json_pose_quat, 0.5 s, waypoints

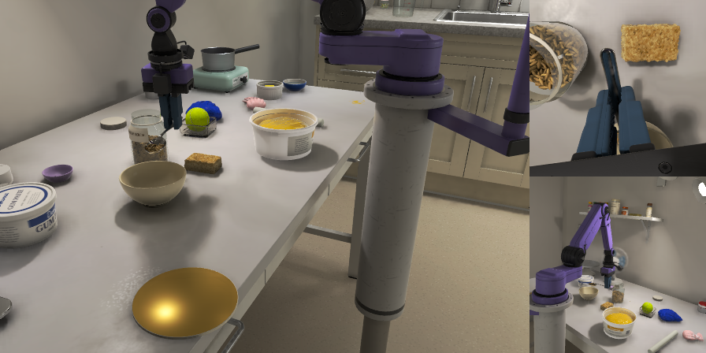R 415 -243 122, -3 -4 -100, -87 50 1, 10. Camera 573 745 462, -32 -84 -43, -94 35 0
{"arm": {"position": [0.415, -0.243, 0.122], "rotation": [0.022, 0.500, -0.866, 0.009], "gripper": 0.010}}

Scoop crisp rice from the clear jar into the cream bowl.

{"arm": {"position": [0.422, -0.232, 0.130], "rotation": [0.177, 0.491, -0.847, 0.102], "gripper": 0.000}}
